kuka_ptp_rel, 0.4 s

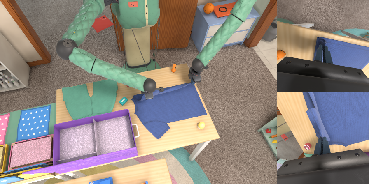R joints 94 29 -114 98 -73 75 -28, 715 -63 895, -31 -1 -95, 95 1 -31, 3. L joints -65 140 27 116 88 -41 -24, 653 298 832, 0 0 -100, 100 1 0, 5. Torso joints 727. Base. Camera 1386 -186 2048, -52 5 -85, 18 98 -5

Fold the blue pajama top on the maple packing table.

R: PTP_REL {A1 -0.07, A2 -0.06, A3 0.01, A4 -0.17, A5 0.02, A6 0.03, A7 -0.10}
R: GRIP(0.1)
L: PTP_REL {A1 -0.06, A2 0.03, A3 0.03, A4 -0.11, A5 0.11, A6 0.00, A7 -0.12}
L: GRIP(6.9)
